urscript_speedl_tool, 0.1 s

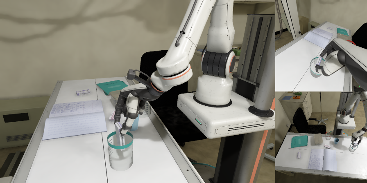R -61 367 596, -36 92 -16, -40 0 91, 25, tips 22 33 176, 22 98 178, 9 62 102, -14 57 90, -31 56 82. Camera 540, 0 37 93, 100 0 0

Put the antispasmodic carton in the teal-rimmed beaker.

speedl(in_tool([-0.028, 0.002, 0.067, 0.00, 0.00, 0.00]), a=5)
rq_move(212)
set_thumb([0.000, 0.000, 0.000])
set_index([0.000, 0.000, 0.000])
set_middle([0.000, 0.000, 0.000])
set_ring([0.000, 0.000, 0.000])
set_little([0.000, 0.000, 0.000])
